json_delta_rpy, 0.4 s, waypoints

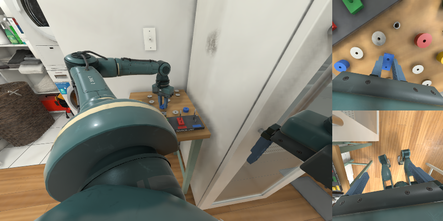R 283 57 167, 0 0 -100, 0 -100 0, 110. L 280 571 25, 0 0 -100, -52 86 0, 25. Base. Head 65 36. Camera 67 79 379, 34 73 -59, 90 -43 0

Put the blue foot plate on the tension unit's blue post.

{"right": {"position": {"x": -0.1, "y": -0.2, "z": 0.1}}, "left": {"position": {"x": 11.0, "y": -22.7, "z": 30.3}, "rotation": {"roll": 0.1, "pitch": -0.1, "yaw": 20.6}, "grip": 0.16}, "base": {"forward": -0.2, "left": 0.1, "turn_left": 0.0}, "head": {"pan": -0.1, "tilt": 0.0}}
